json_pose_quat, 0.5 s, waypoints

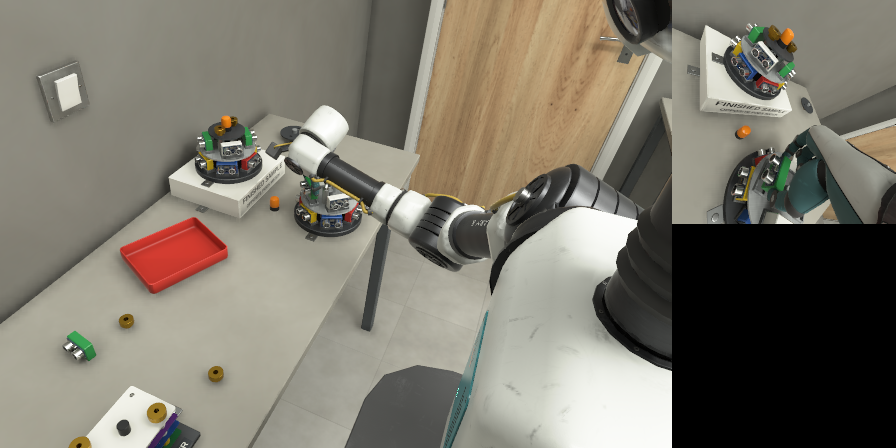R 473 -635 105, -12 -12 -99, 70 -71 1, 28, tips 15 17 124, 15 75 125, 6 45 63, -10 42 56, -22 41 51. Base. Camera 107 223 737, 25 -74 -63, -92 -38 7
{"arm": {"position": [0.473, -0.635, 0.105], "rotation": [0.035, 0.922, 0.377, -0.078], "gripper": 0.028, "thumb": [0.015, 0.017, 0.124], "index": [0.015, 0.075, 0.125], "middle": [0.006, 0.045, 0.063], "ring": [-0.010, 0.042, 0.056], "little": [-0.022, 0.041, 0.051]}, "base": [0.000, 0.000, 0.000]}

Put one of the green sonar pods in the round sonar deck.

{"arm": {"position": [0.469, -0.636, 0.100], "rotation": [0.025, 0.928, 0.371, 0.032], "gripper": 0.013, "thumb": [0.015, 0.028, 0.123], "index": [0.016, 0.063, 0.123], "ring": [-0.011, 0.042, 0.056], "little": [-0.021, 0.041, 0.051]}}
